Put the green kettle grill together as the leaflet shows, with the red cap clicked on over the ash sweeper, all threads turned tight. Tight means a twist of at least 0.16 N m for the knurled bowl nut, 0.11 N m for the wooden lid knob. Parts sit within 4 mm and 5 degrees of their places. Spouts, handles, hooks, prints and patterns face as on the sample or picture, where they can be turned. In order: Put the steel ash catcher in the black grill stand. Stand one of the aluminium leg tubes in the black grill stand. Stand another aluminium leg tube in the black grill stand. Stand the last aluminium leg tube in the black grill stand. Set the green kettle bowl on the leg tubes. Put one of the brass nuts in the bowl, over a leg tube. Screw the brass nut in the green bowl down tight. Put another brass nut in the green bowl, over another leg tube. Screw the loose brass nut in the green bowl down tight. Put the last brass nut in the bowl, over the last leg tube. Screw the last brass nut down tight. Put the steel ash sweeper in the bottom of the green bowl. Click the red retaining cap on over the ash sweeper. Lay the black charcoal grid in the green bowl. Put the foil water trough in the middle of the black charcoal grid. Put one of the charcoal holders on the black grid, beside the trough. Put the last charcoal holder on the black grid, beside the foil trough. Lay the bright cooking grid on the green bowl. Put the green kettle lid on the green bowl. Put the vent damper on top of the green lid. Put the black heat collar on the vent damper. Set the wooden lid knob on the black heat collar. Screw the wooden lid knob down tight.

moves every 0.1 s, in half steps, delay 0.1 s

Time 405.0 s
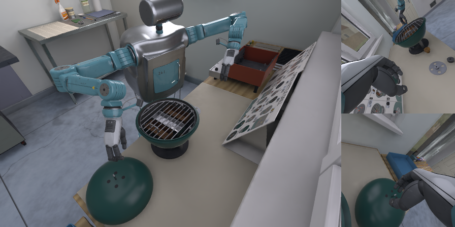C542 R450625342504600499485500401029t515525624i524569625m506569625e390583406 L565620451496600491533510594030t515476625i524431626m506431625e600577546

Re501468504 Le495476503
Re501470504 Le495478503
Re501472504 Le494480501
Re503468503 Le494476501
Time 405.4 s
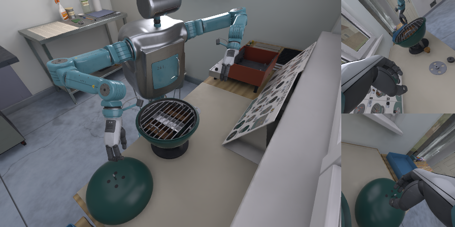C542 R450625342504600499485500401029t515525624i524569625m506569625e390578406 L565620451496599491533510594030t515476625i524431626m506431625e599574546

Re505464503 Le492470502
Re505460503 Le492466502
Re507458503 Le494468499
Re506466501 Le494474499
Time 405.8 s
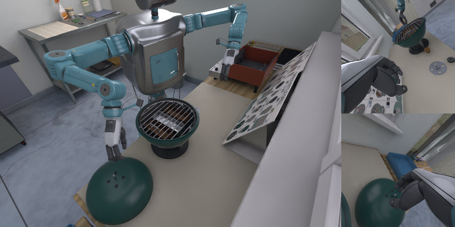C542 R450625342504600499485500401029t515525624i524569625m506569625e391568407 L565620451496600491533510594030t515476625i524431626m506431625e597566546

Re506466501 Le493474497
Re508462500 Le493470497
Re508464500 Le493472497
R500500500e510466500 L500500502e493472497
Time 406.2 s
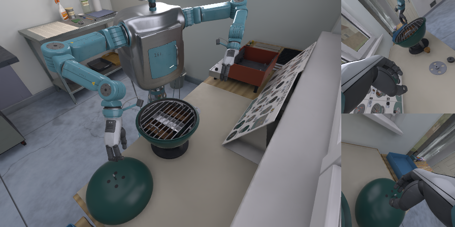C542 R450625342504600499485500401029t515525624i524569625m506569625e392562407 L565620451496599491533510594030t515476625i524431626m506431625e596562545

Re512464499 Le493470495
Re512464499 Le492470494
Re512464499 Le492472494
Re512468499 Le492474494
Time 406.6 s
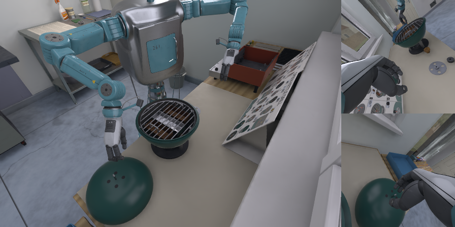C542 R450625342504600499485500401029t515525624i524569625m506569625e394555407 L565620451496600491533510594030t515476625i524431626m506431625e595556545

Re512472499 Le494478493
R500498500e510478500 L500500500e495480495
Re508482500 Le495484495
Re506484501
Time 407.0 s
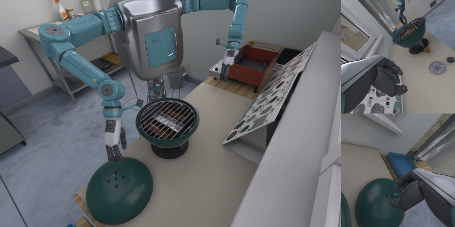C542 R450625342504600499485500401029t515525624i524569625m506569625e397548407 L565620451496600491533510594030t515476625i524431626m506431625e593550543

Re508484500 Le497488497
L500498500
Re506488501 Le497488497
hold
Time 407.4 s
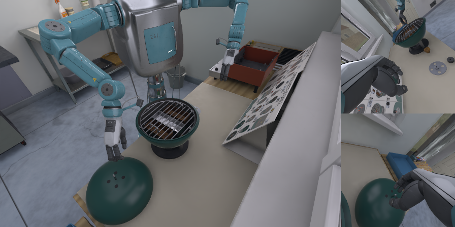C542 R450625342504600499485500401029t515525624i524569625m506569625e399546407 L565620451496599491533510594030t515476625i524431626m506431625e593548542

R500496500
hold
hold
hold
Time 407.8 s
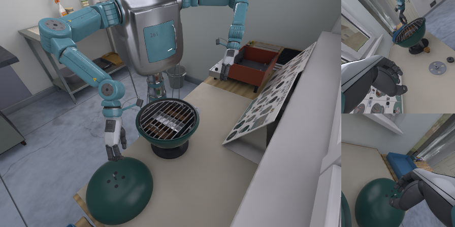C542 R450625342504600499485500401029t515525624i524569625m506569625e399545407 L565620451496600491533510594030t515476625i524431626m506431625e593548542

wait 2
Ri500501500
Rt500495502i500507502m500495498
Rt499483502i497519502m499483485
Rt500472501i496528501m499477468
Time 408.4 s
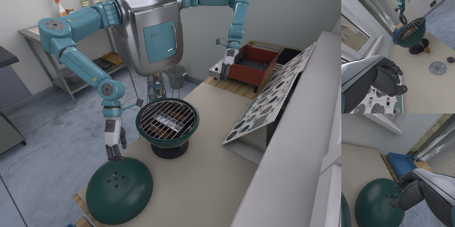C542 R450625342504600499485500401033t515522625i524573627m506566623e399545407 L565620451496600491533510594030t515476625i524431626m506431625e593547542

Rt500469498i495529497m500481459
Rt500478497i494518496m501492466
Rt500489497m501497485
Rm501499494
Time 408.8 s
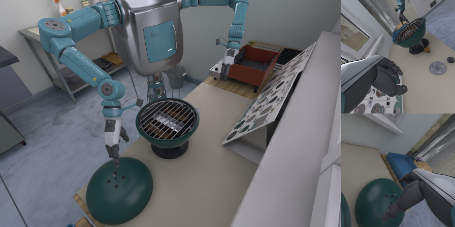C542 R450625342504600499485500401070t515489623i516605624m506544578e399545407 L565620451496599491533510594030t515476625i524431626m506431625e593547542

Rm500500497
Rt500507501i499497501
R497502495t500513501i499491501
R489506488t500515500i500488501
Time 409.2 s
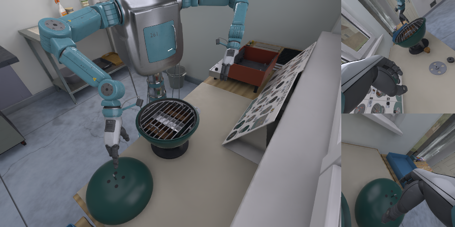C542 R450625342504600499485499401063t515495624i515601625m506544575e399545407 L565620451496599491533510594030t515476625i524431626m506431625e593547542

R481514480500498502500t500513495i500489500
R473520471501496504500t500512488i500488491
R470524466501496504500t500511484i500487485
R470524466500496502500t501509487i501489484
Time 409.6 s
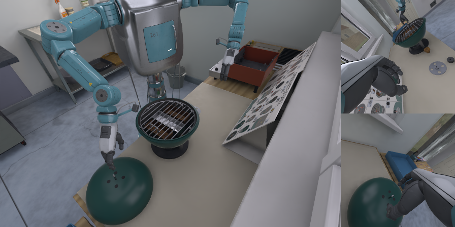C542 R445629336502600500487500401036t516512614i515583618m506544575e400547406 L565620451496599491533510594030t515476625i524431626m506431625e593547542

R473524471500496502500t501511493i501491490
R476522477500496502500t501511497i501490496
R483518481500496502500t501510499i501490499
R489514486t501507500i501495500
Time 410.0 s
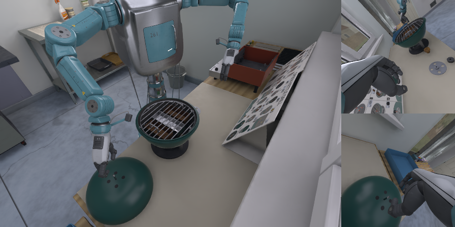C542 R440634331501600500490501401018t517524607i517570608m506544575e402550406 L565620451496600491533510594030t515476625i524431626m506431625e593547542

R494508493t501504500i501495500
Rt499495499i500498499m500500499
R500500500t499496500i500497500
Rt500501500i500499500
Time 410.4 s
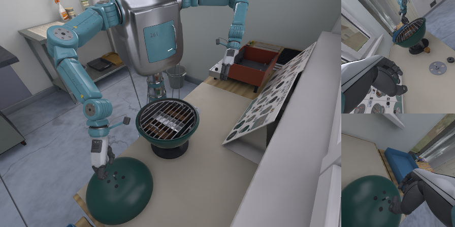C542 R439635330501600500490500401016t517524606i517566607m506544574e403551406 L565620451496599491533510594030t515476625i524431626m506431625e593547542

Rt501503500
Rt500500499i500499500m500500501
Rt500502499i500496499m500500499
Rt500502500i500499500m500500501
Ri500498499m501500500
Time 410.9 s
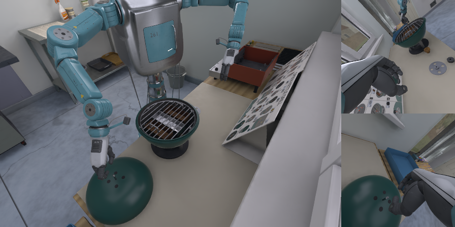C542 R439635330501600500490500401012t517527606i518564607m506543573e403551406 L565620451496599491533510594030t515476625i524431626m506431625e593547542

R500506500i500502500m500500501
R500516500i500501500
R500532500498500502500
R500546500
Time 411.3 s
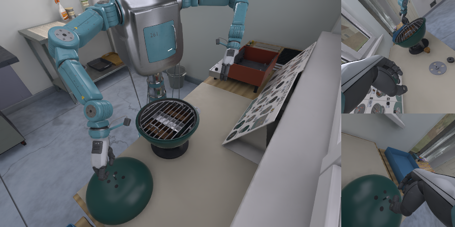C542 R439638330500600500490500400011t517529606i518565607m506543574e404553406 L565620451496599491533510594030t515476625i524431626m506431625e593547542

R500556500
R500556500
R498552500
R500546500
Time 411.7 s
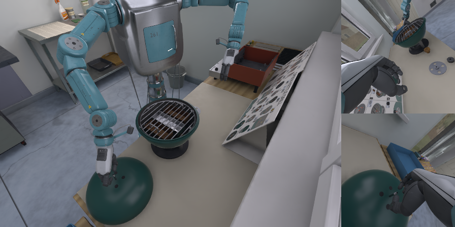C542 R439649330499600500490500401011t517529606i518565607m506543574e409560406 L565620451496600491533510594030t515476625i524431626m506431625e593547542

R500536500
R500522500
R500510500
hold
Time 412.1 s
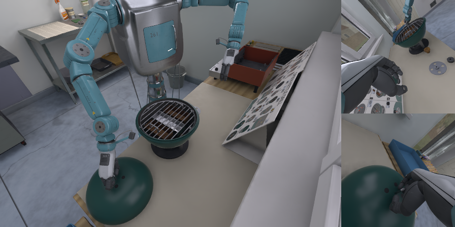C542 R439655330499600500490500401011t517529606i518565607m506543574e411564406 L565620451496600491533510594030t515476625i524431626m506431625e593547542

hold
Rt500503500i500497500
Rt500505500i500495500
hold
Ri501495500
Ri501495500
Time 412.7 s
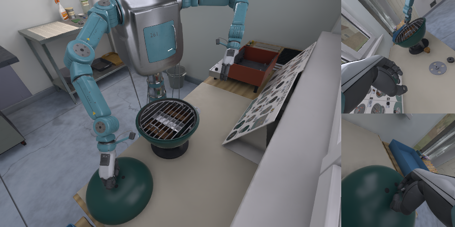C542 R439655330499600500490500401004t517533606i518561608m506543574e412564406 L565620451496599491533510594030t515476625i524431626m506431625e593547542

Rt500501500i500495500
Rt500502500i500495500
Rt500503500i500495500
Rt501503500i501495500
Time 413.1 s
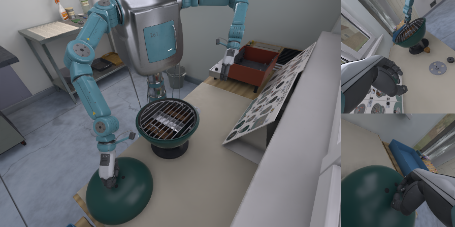C542 R439655330499600500490500401000t517535606i519556608m506543574e412564406 L565620451496600491533510594030t515476625i524431626m506431625e593547542

Rt500503500i500500499
Rt501502498i501496497
R500502500t501509494i502490493m500500497
Rt502515490i503484490
Rt502516490i503484490m500500497
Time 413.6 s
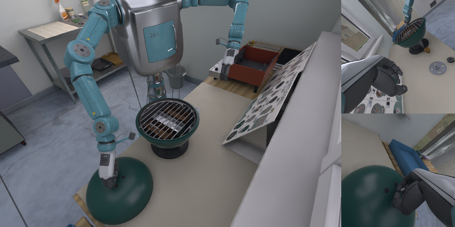C542 R439655330499600500490500401000t518537606i519553607m506543573e412564406 L565620451496600491533510594030t515476625i524431626m506431625e593547542

Rt502517490m500500497
Rt502515491i503485491m500500497
Rt502511494i502489494m500500497
Rt501507496i501493496m500500497
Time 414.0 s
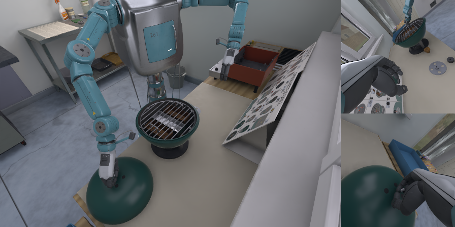C542 R439655330500600499490499401000t517537606i519553608m506543568e412564406 L565620451496599491533510594030t515476625i524431626m506431625e593547542

Rt501508496m500500497
Rm500500497
Rm500500497
R500500500
R500496500
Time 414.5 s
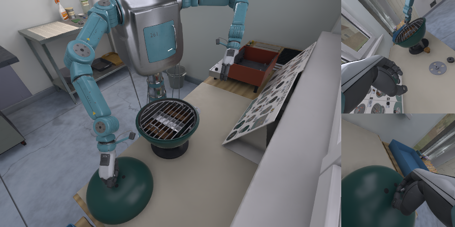C542 R439655330500600499490499401000t517537606i519553608m506543565e412564406 L565620451496599491533510594030t515476625i524431626m506431625e593547542

R500490500m500501499
R500482500
R500474500t502510494i502491494m500501499
R502474500t502511493i503489493
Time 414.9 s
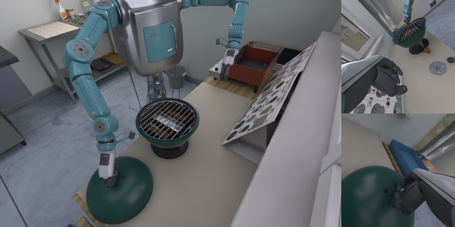C542 R439653330499600500490500401000t517537606i519553608m506544563e410562406 L565620451496600491533510594030t515476625i524431626m506431625e593547542

R500478500t502513492i503487491
Rt502515491i503486490
R500492500t502516489i503485488
Rt503517489i504484488
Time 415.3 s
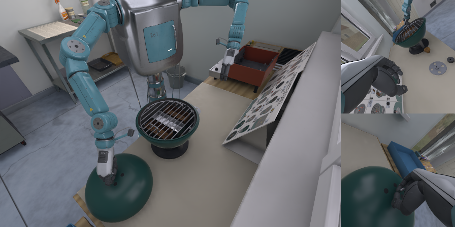C542 R439650330499600500490500401000t518537606i519553608m506545563e409561406 L565620451496600491533510594030t515476625i524431626m506431625e593547542

Rt503519488i504483487
hold
hold
R500486500
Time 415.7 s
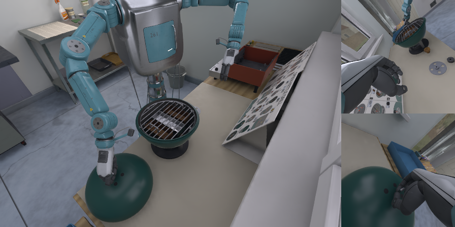C542 R439650330499600500490500401000t518537606i519553608m506545563e409561406 L565620451496600491533510594030t515476625i524431626m506431625e593547542

R500470500500498500500e491478498
R500442500500494500500e477464497
R500416500500490500500e460450503
R500396500500488500500e450446507
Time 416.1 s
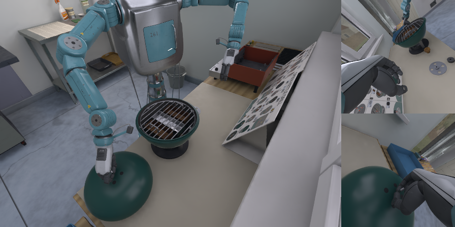C542 R439644330499600500492500400000t518538606i519553608m506545563e407557406 L565619451496600491533510594030t515476625i524431626m506431625e592547542

R502386500502484498500e453444509
R507382505502482498500
R513384513500480500500
R524392525500478500500
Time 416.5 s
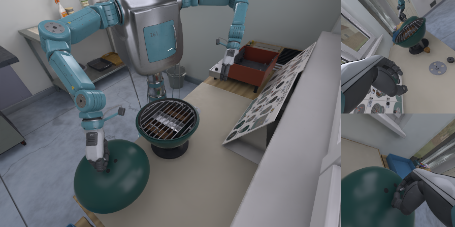C542 R440619331500600500504500400000t518538606i519553608m506545563e394544409 L565620451496600491533510594030t515476625i524431626m506431625e592547542

R538404539500478500500
R553422554500478500500
R565440567502476500500
R573458578502476500500e495484505
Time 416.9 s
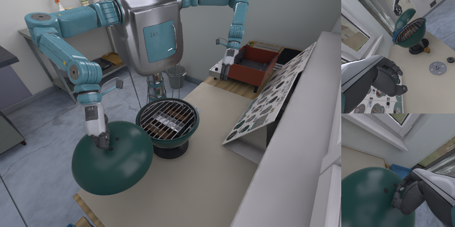C542 R447603338500600499518499402000t518538607i519553608m506545563e389540411 L565620451496600491533510594030t515476625i524431626m506431625e592547542

R576470581500478500500e506484499
R576478583500478500500e513486495
R577484585502480500500e517486494
R576486583502480500500e524488490
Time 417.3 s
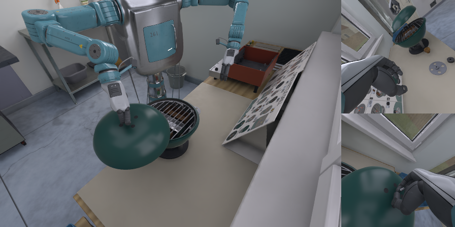C542 R462597354500600499534499406000t518538607i519553608m506545563e389537411 L565620451496600491533510594030t515476625i524431626m506431625e592547542

R576490581502480500500e532484489
R573492578500482500500
R566498575500484500500
R558506567502486500500
